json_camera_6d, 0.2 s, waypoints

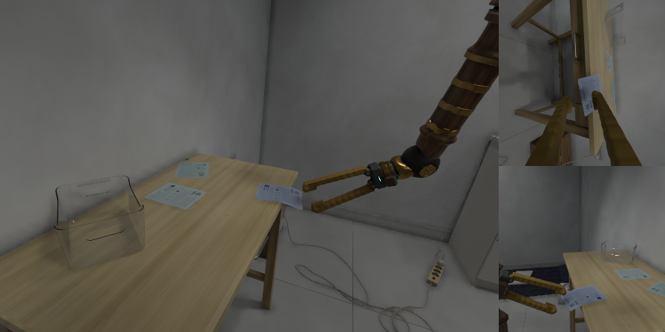R 208 100 832, -88 36 32, -44 -87 -24, 56. Camera 395, 6 -93 -37
{"arm": {"position": [0.208, 0.100, 0.832], "rotation": [-0.189, 0.350, -0.917, -0.439, -0.866, -0.240], "gripper": 0.056}}

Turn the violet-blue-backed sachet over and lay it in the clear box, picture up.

{"arm": {"position": [0.182, 0.104, 0.841], "rotation": [-0.172, 0.352, -0.920, -0.441, -0.863, -0.248], "gripper": 0.056}}
